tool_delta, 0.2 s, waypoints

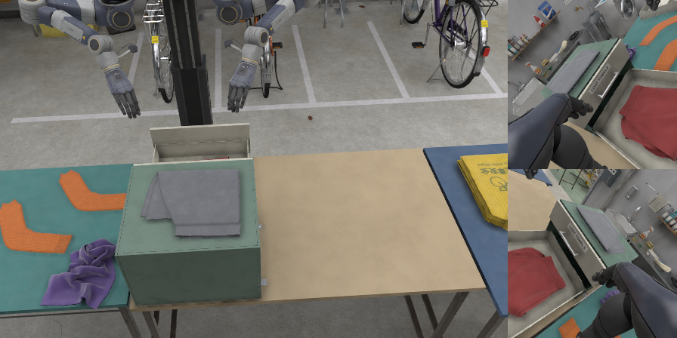R -472 1004 1333, 5 100 -8, 55 -9 -83, 96, tips 15 -11 123, 21 102 125, 3 105 125, -12 106 121, -28 103 103. L -80 1003 1356, -4 100 -7, 45 8 89, 96, tips 15 11 123, 21 -101 126, 4 -105 125, -13 -106 122, -27 -101 104. Base. Camera 2181, -2 71 70, 100 2 0

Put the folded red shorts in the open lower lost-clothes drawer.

R497498495499500500500t500499500i500504499m500501500r500500500l500502499 L498501495500500500500t500502500i500495499m500498500r500499500l499496498 B500499500
